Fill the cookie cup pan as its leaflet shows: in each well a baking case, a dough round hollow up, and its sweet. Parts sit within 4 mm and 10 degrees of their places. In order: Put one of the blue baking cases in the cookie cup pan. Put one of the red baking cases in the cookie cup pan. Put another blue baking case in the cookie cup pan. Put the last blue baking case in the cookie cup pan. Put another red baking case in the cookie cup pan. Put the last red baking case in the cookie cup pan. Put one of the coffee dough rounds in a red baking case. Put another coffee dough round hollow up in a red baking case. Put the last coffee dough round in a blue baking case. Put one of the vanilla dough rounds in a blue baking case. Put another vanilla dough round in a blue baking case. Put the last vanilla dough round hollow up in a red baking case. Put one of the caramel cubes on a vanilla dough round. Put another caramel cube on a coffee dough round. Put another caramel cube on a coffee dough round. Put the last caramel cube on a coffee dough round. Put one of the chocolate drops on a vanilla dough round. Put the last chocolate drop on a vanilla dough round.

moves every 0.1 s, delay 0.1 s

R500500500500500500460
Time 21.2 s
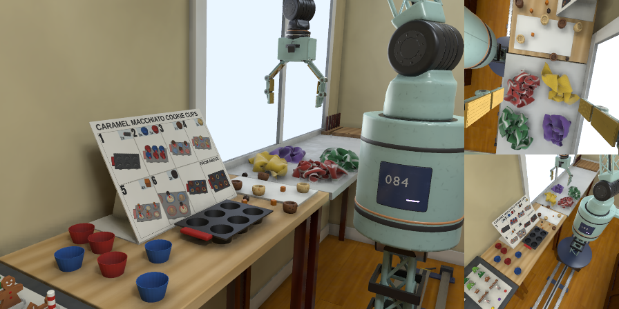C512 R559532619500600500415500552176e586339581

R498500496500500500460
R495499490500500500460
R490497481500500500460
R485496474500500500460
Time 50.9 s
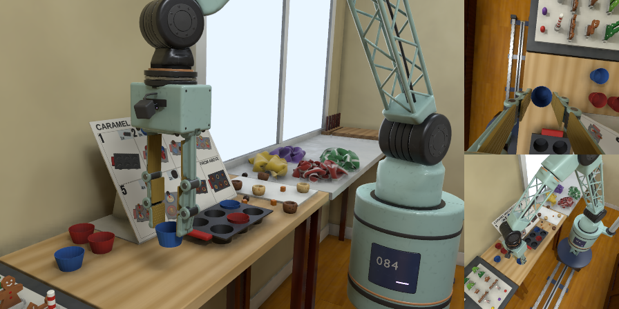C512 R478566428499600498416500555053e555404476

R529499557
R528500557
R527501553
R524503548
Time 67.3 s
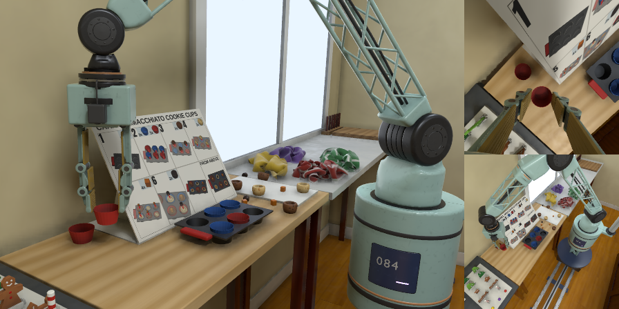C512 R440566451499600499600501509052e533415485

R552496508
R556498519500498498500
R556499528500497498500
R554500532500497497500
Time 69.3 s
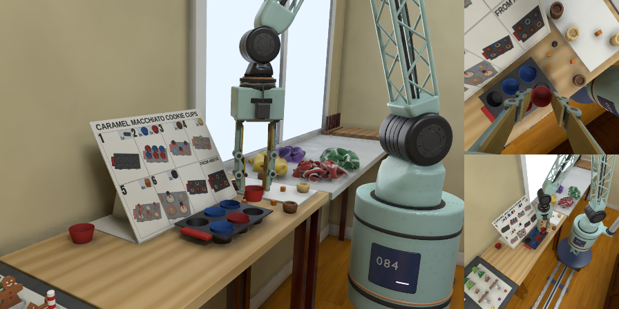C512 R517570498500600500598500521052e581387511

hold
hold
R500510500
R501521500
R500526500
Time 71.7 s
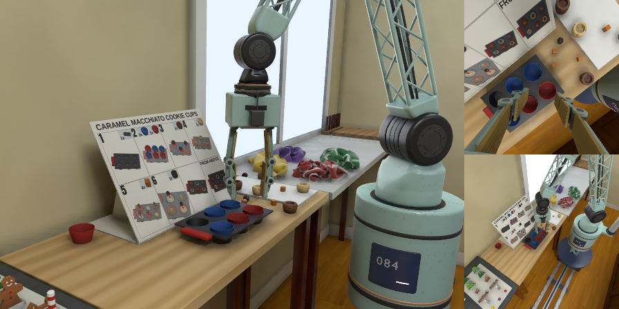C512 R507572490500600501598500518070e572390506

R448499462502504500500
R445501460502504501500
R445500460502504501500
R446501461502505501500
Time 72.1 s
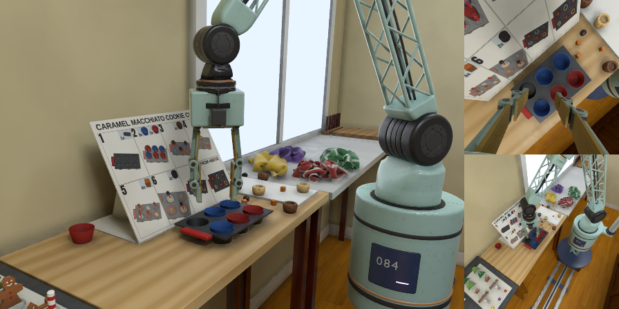C512 R488571476502600506599498513070e557398495

R445501461502505502500
R444501461502504503500
R444501464502504503500
R442502468502505502500
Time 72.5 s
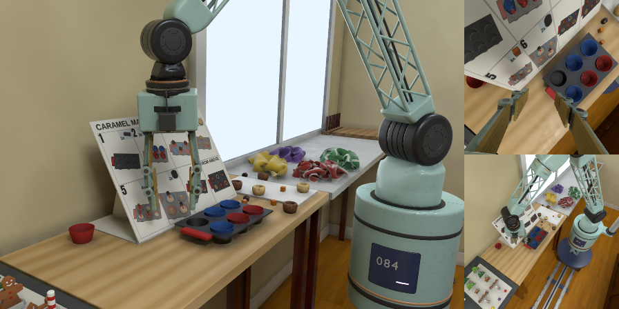C512 R464571459502599511600497506070e541410483

R439502474502505502500
R437502485502504503500
R439501499502503503500
R446502515501503503500
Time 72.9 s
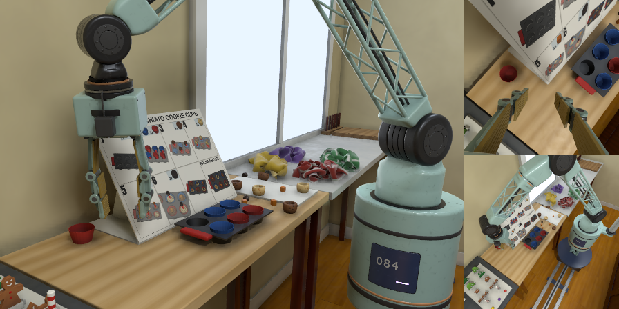C512 R439571450503599515600497499070e525424476

R455504527501503503500
R466506528501502504500
R473509523
R483511515501500503500
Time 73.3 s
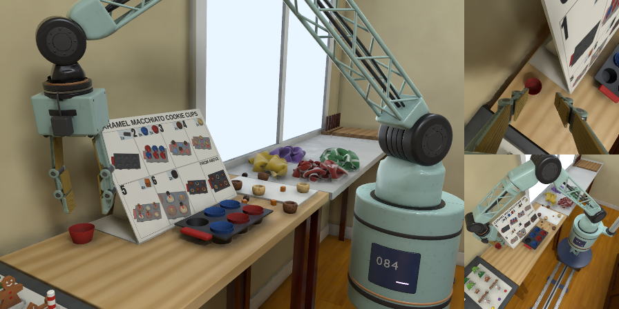C512 R422573459503599516600498495070e515432481

R490512509
R497507503501500502500
hold
hold
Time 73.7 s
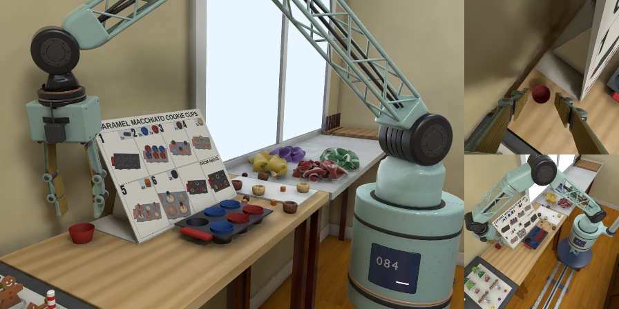C512 R418576462502599517600499494070e513433481

R500501500
hold
hold
R500507500
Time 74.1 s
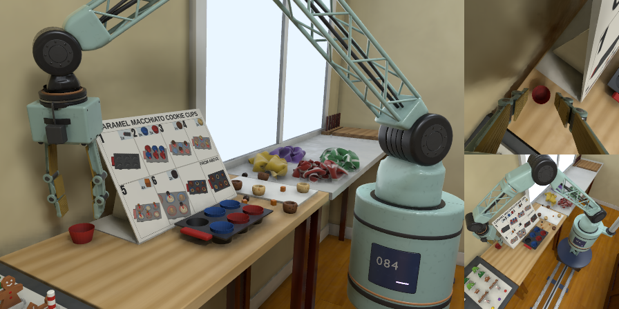C512 R418576462501599517600500495070e513433481

R499514500
R499518500
R500515500
R500512500
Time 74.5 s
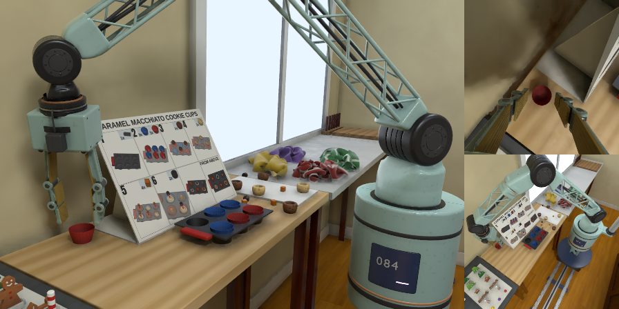C512 R418582462501598517600500494070e511436480

R500509500
R500505500
R500502500
hold
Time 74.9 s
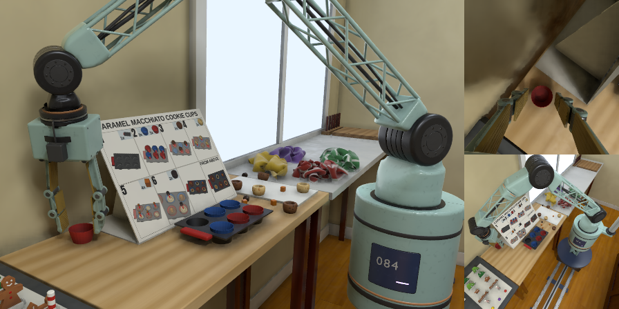C512 R418585462501599517600500494070e510437480

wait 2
R501500500500500500480
hold
R500500500
hold
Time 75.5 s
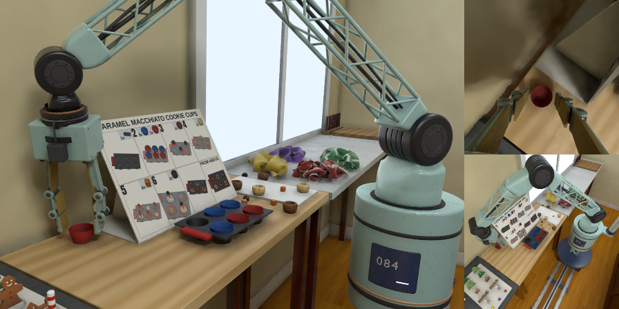C512 R418585462501599517600500495064e510437480

hold
hold
R500499500
R500494500500500500495
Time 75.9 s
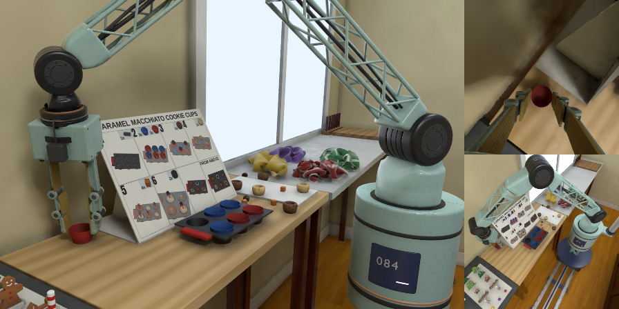C512 R418585462501599517600500495053e510437480

R500487500
R501477500
R503470499
R511466494
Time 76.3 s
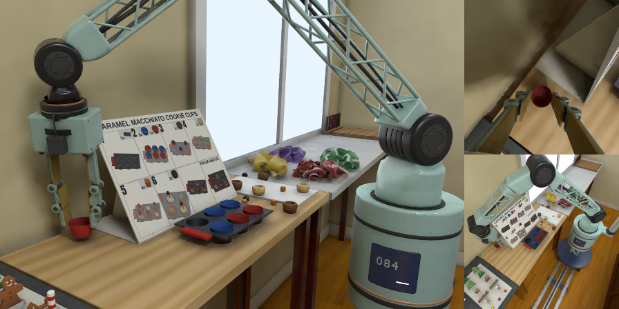C512 R418578462500599517600501495053e514433481

R522468488
R537475480
R548486475
R556494478501499498500
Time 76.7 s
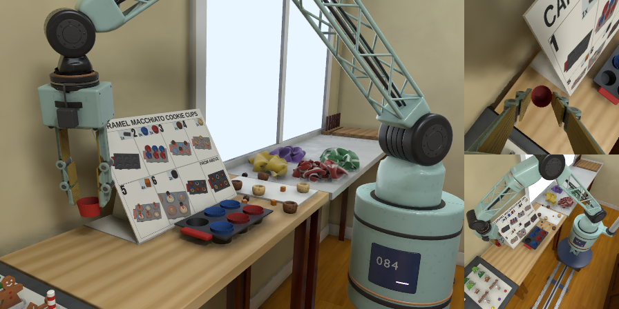C512 R430566456499599517600502495053e527421479

R559498486500496498500
R560500502499494497500
R558500517499492497500
R553500530499491497500
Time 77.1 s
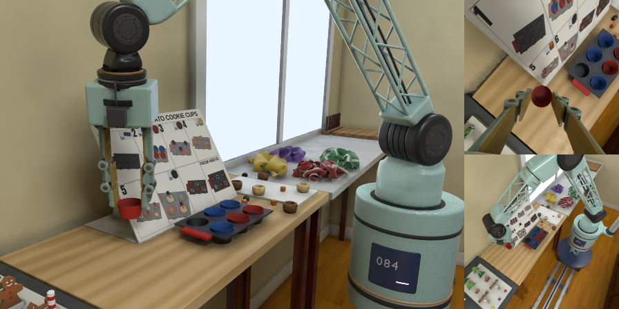C512 R455566453497598518600502502053e544409480

R548499537500491497500
R541501538501492497500
R535503534501494497500
R527506528501495498500
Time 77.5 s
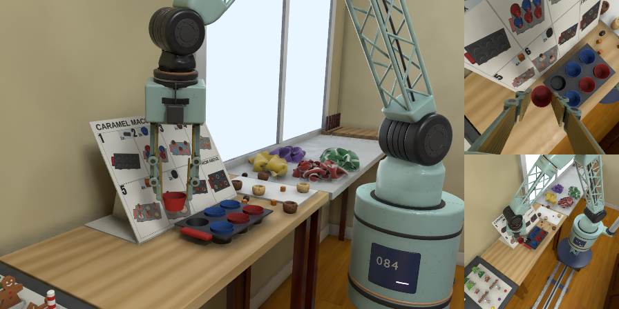C512 R474566468496599516599502515053e556399490

R521508522501496498500
R514510514
R508509508501499499500
R502506503
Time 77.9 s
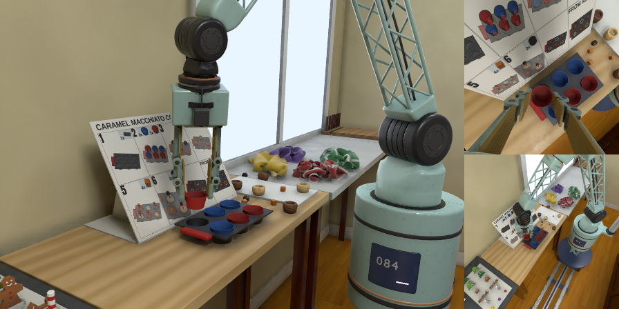C512 R483569476496599516598500520053e558398492

R500502501501500500500
hold
hold
R500511500
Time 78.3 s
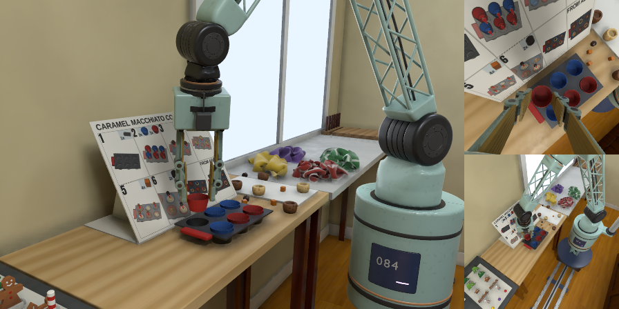C512 R483570477496598517598500520053e558398492

R500521500
R500526500
R501523499
R500519499
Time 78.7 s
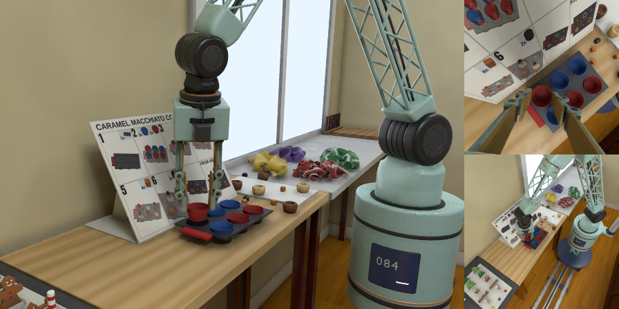C512 R483579477497598517598499520053e551402489

R500514500
R500507501
R500503500499500500514
R500501500500500500509
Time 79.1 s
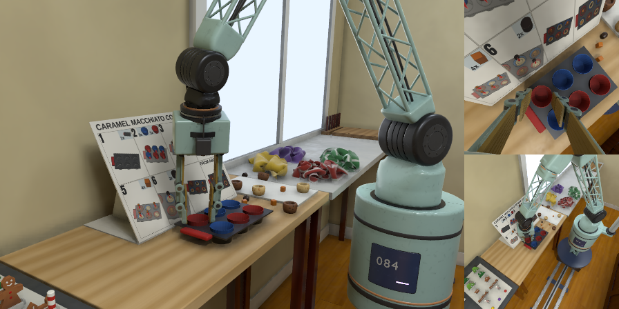C512 R483584477496598517598500520053e548404488

hold
hold
hold
hold
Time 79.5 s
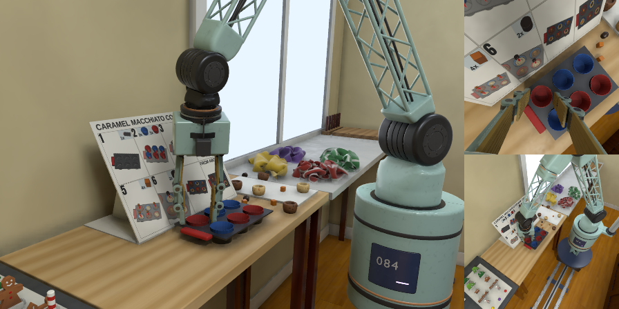C512 R483584477496598517598500520062e548404488

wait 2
R500493500
R501486501500500500493
R503478504499501500500
R506475510499503500500
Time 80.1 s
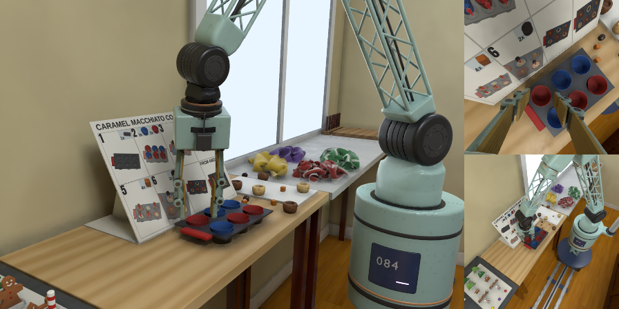C512 R483579477496599517598500520055e553401490

R513477524498507500500
R520484538497512501500
R526492549495518501500
R530497553494521501500
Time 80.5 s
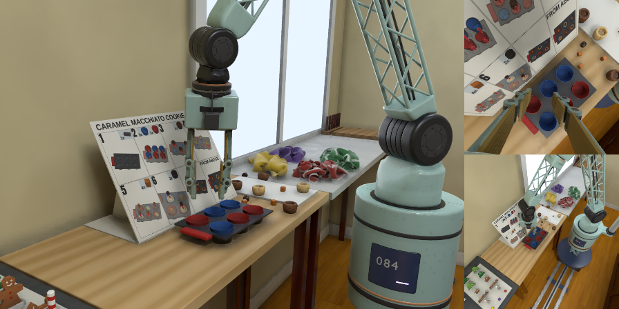C512 R491571492497599512600503502055e563394502

R530500554494522500500
R529500551495522500500
R527500549497520499500
R526500548497517498500
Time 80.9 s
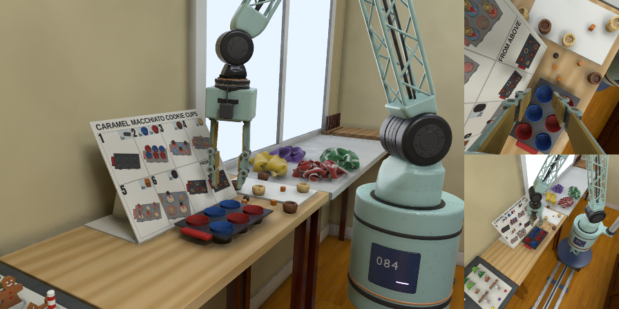C512 R504571517498600501595502468055e572390517

R525500548498514498500
R525501550500509498500
R524501552502505498500
R519501555
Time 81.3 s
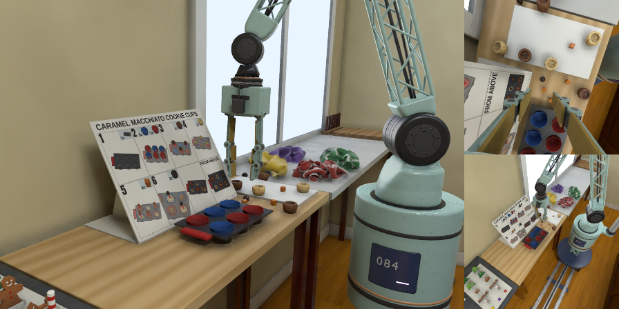C512 R513572536499600497590500457055e577388528

R513500554
R499501546
R485502536
R476506526
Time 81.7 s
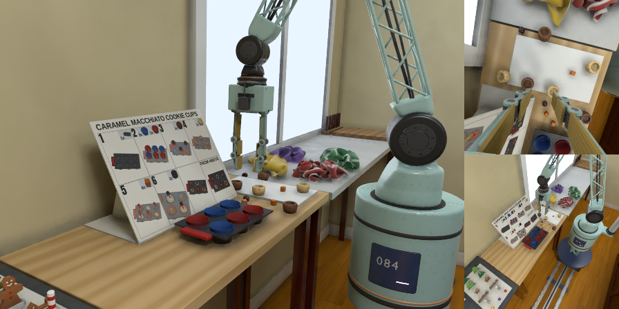C512 R513572556499600497590499456055e576389538

R478510517503500499500
R484512509
R492511504
R497507501
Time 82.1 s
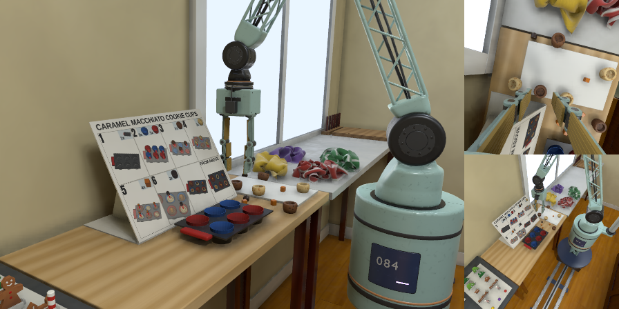C512 R507576561501600499590499456055e567393541

R499503500
hold
hold
R500509500
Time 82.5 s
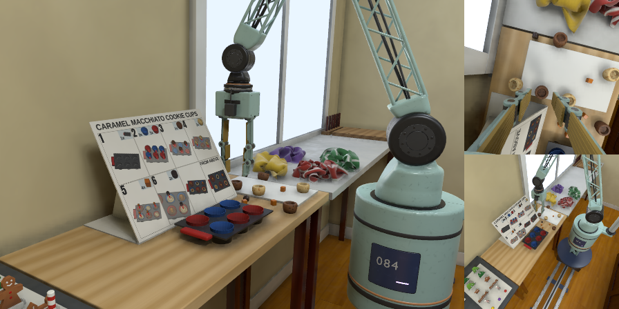C512 R506577561500600500590500456055e567393541

R501517501
R500519501
R500512500
R500507500
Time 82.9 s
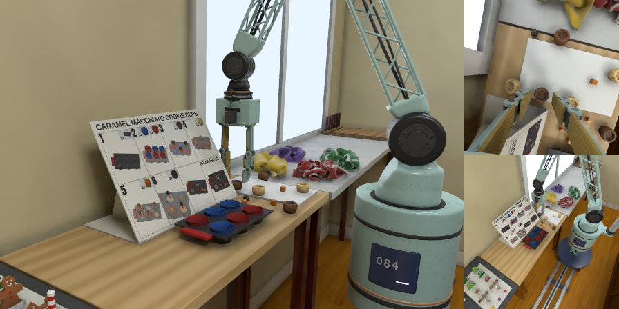C512 R507584561500600500590500456055e561396543

R500503500
hold
hold
hold
